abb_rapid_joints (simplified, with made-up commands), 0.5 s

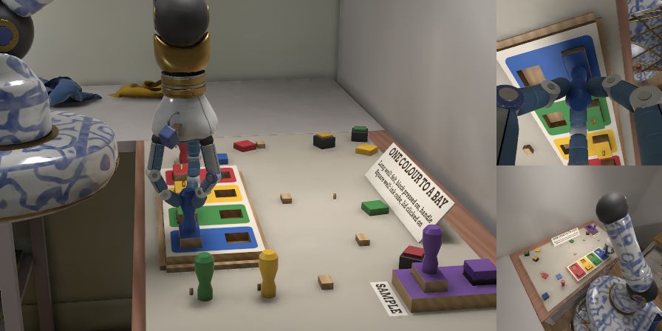R joints -20 42 -70 129 56 50 138, 337 -208 105, 1 1 -100, -70 71 0, 19, tips 0 -18 145, 15 8 145, -16 8 146. Torso joints 529. Base. Camera 296 -1231 507, 12 94 -33, 99 -12 0
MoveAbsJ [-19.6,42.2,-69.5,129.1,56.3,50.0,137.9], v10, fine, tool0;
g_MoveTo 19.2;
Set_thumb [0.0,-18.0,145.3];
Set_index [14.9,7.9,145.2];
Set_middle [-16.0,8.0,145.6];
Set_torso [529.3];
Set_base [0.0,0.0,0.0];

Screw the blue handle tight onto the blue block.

MoveAbsJ [-20.8,42.9,-71.2,129.1,57.0,51.3,140.3], v20, fine, tool0;
g_MoveTo 24.8;
Set_thumb [0.0,-21.5,145.8];
Set_index [17.6,9.6,145.8];
Set_middle [-18.8,9.7,146.3];
Set_base [-0.1,0.0,0.0];
